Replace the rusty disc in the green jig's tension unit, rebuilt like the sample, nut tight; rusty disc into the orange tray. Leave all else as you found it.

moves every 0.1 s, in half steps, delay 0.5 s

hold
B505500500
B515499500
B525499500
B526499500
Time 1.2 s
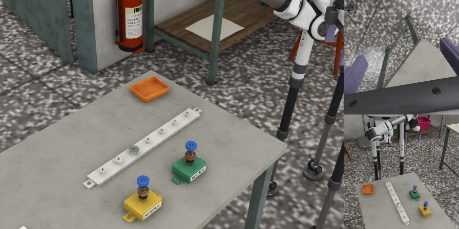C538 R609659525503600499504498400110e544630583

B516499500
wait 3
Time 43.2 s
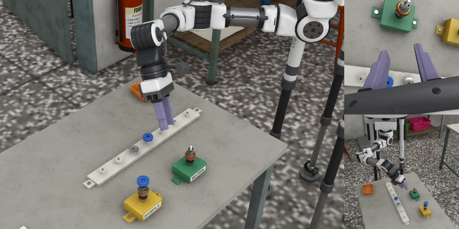C538 R501699492526585454464465414038e523671598

R507496492496522491500
R508496492496522491500
R508496492496520491500
R507496492496520491500
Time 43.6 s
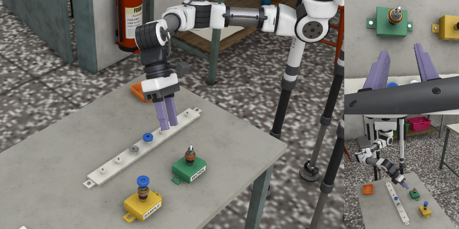C538 R503698491523583449449466421038e523672601

R507498492498522490500
R507498492498522490500
R508498492496520491500
R507496492496520493500
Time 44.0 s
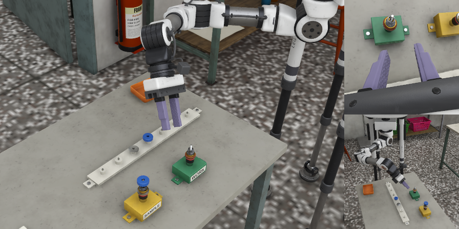C538 R504697489520580443435467431038e523673604

R508498492496522493500
R508496492496522491500
R508498492496520491500
R507498492496520491500
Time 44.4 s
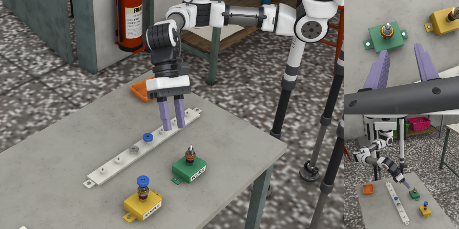C538 R505697488517578439424470442038e524673606

R507498492498522490500
R508498492498522490500
R508498490496522493500
R508500490496520491500
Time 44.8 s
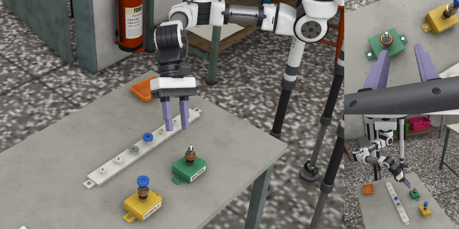C538 R507696486511575434414474457038e524673609

R508500492496520491500
R508500492496520491500
R508500492496522493500
R508500490496522493500
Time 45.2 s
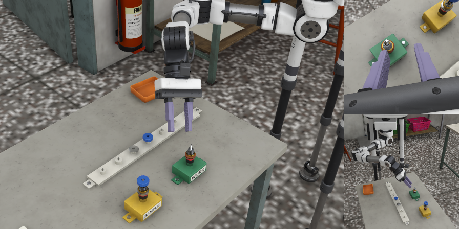C538 R509696484505573432406479472038e524671610

R510502492498522490500
R510502492498520490500
R510504492496520491500
R510504490496522491500
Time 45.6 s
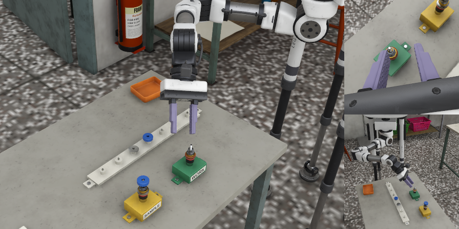C538 R510696482500571429402484485038e524670611

R510506490496524491500
R512510489495530489500
R508510492495526489500
R505504495496514493500
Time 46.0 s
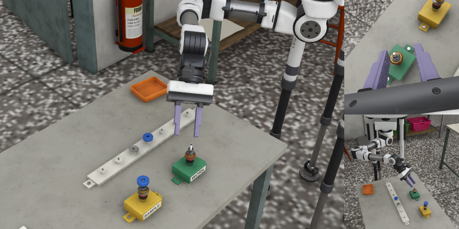C538 R512696480492569428400491502038e525668611

hold
hold
hold
R500508500
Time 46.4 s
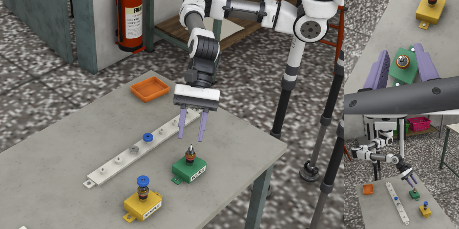C538 R514698478484568429402499522038e524666610

R500518500
R498528500
R498532500
R500530500
R500524500
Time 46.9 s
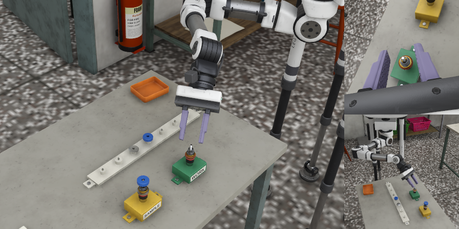C538 R515698478483568428403500523038e524667610

R500516500
R500508502
hold
hold
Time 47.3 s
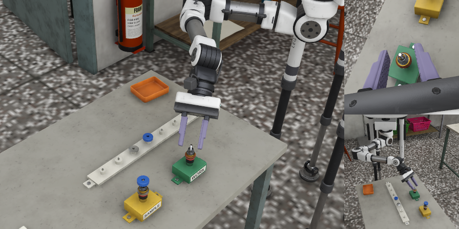C538 R515704478483568428403500523038e524669610

hold
R499502496
R501504494
hold
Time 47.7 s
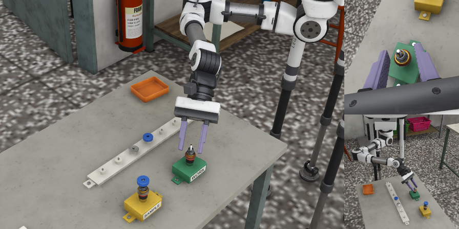C538 R515707478483568428403500523038e524671610

R502502498502500500462
hold
R500500500500498500500
hold
hold
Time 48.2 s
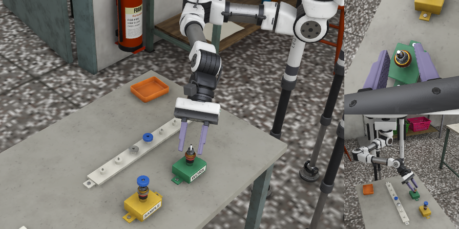C538 R515707477483568428403500523038e524671609

hold
hold
hold
hold
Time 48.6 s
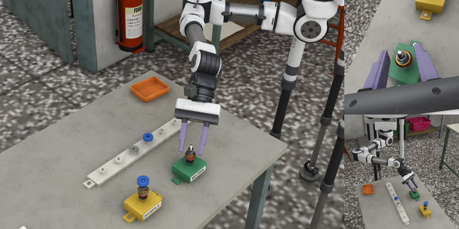C538 R515707477484568429403500522038e524671609

R500484500
R500468500
R500456500
R498456502500502500500
R492460518500510500500
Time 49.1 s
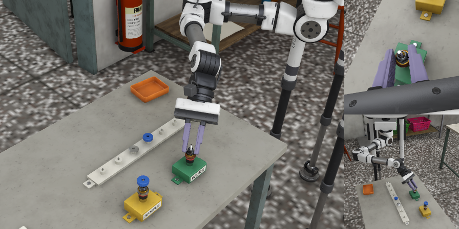C538 R515707477484568429403500522020e524671609

R480466539500518500500
R472482557500524500500
R465498565500530500500
R464510567500534500500
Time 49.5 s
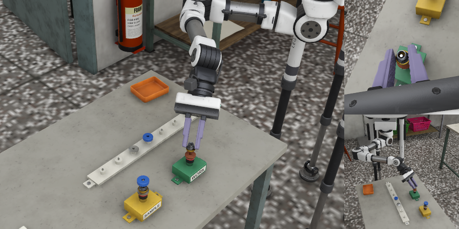C538 R515701477484568429403500522020e524667609

R464518567500536500500
R465524565500538500500
R467530563500538500500
R468538560502536500500
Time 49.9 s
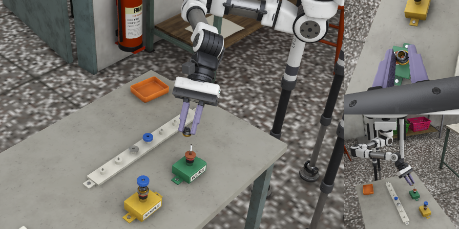C538 R511695484476568431406500533020e526664615

R471546555502536500500e506510519
R474554549500536500500
R478560540500534500500
R487554523500522500500
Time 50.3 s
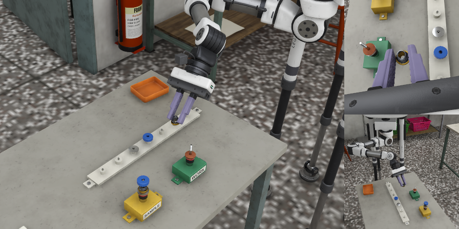C538 R503699500457568440419500559020e529665626

R497544507
R500526500
R500510500
hold
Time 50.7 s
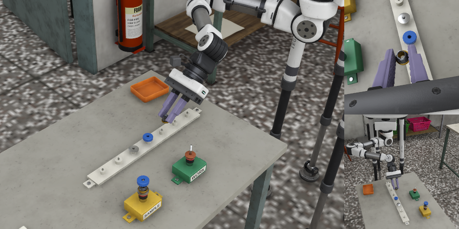C538 R497709511443568454437500578020e530669629

hold
R498502500
R496504499
R496508499
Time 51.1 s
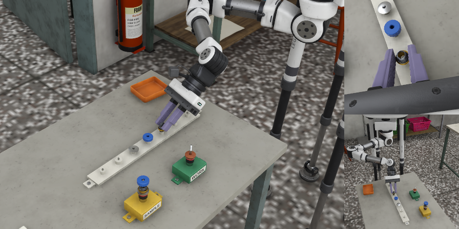C538 R496717513440568458443500582020e529673628

R498510500
R498514500
R498510498
hold
hold
